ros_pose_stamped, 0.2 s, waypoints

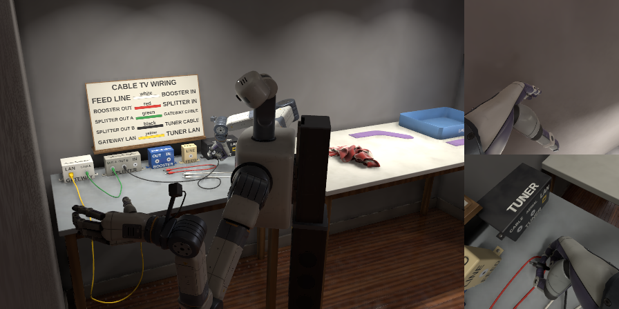R 365 -672 44, 60 4 -80, -60 -64 -49, 2, tips 18 33 107, 19 55 109, 7 45 64, -10 43 57, -22 42 51. L 370 502 386, 75 -66 1, -66 -75 -9, 96, tips 15 12 123, 21 -106 124, 4 -106 125, -13 -107 122, -28 -104 102. Base. Camera -66 1326 849, 15 -92 -36, -99 -16 0
right_pose: {position: {x: 0.3648, y: -0.6721, z: 0.0443}, orientation: {x: -0.861, y: 0.397, z: -0.278, w: 0.154}}
right_gripper: {position: 0.0021}
right_thumb: {thumb_x: 0.0183, thumb_y: 0.0327, thumb_z: 0.1071}
right_index: {index_x: 0.0188, index_y: 0.0551, index_z: 0.1085}
right_middle: {middle_x: 0.0068, middle_y: 0.0445, middle_z: 0.0642}
right_ring: {ring_x: -0.0101, ring_y: 0.0431, ring_z: 0.0569}
right_little: {little_x: -0.0218, little_y: 0.0419, little_z: 0.0513}
left_pose: {position: {x: 0.3699, y: 0.5016, z: 0.3856}, orientation: {x: 0.645, y: -0.280, z: 0.676, w: 0.220}}
left_gripper: {position: 0.0960}
left_thumb: {thumb_x: 0.0150, thumb_y: 0.0120, thumb_z: 0.1231}
left_index: {index_x: 0.0211, index_y: -0.1056, index_z: 0.1242}
left_middle: {middle_x: 0.0040, middle_y: -0.1062, middle_z: 0.1253}
left_ring: {ring_x: -0.0126, ring_y: -0.1069, ring_z: 0.1215}
left_little: {little_x: -0.0282, little_y: -0.1044, little_z: 0.1022}
base: {forward: 0.0000, left: 0.0000, turn_left: 0.000}

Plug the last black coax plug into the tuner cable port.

right_pose: {position: {x: 0.3479, y: -0.7175, z: 0.0303}, orientation: {x: -0.817, y: 0.486, z: -0.272, w: 0.146}}
right_gripper: {position: 0.0000}
right_thumb: {thumb_x: 0.0182, thumb_y: 0.0351, thumb_z: 0.1049}
right_index: {index_x: 0.0200, index_y: 0.0490, index_z: 0.1054}
right_middle: {middle_x: 0.0069, middle_y: 0.0444, middle_z: 0.0637}
right_ring: {ring_x: -0.0101, ring_y: 0.0431, ring_z: 0.0570}
right_little: {little_x: -0.0208, little_y: 0.0409, little_z: 0.0523}
left_pose: {position: {x: 0.3701, y: 0.5017, z: 0.3854}, orientation: {x: 0.645, y: -0.280, z: 0.676, w: 0.220}}
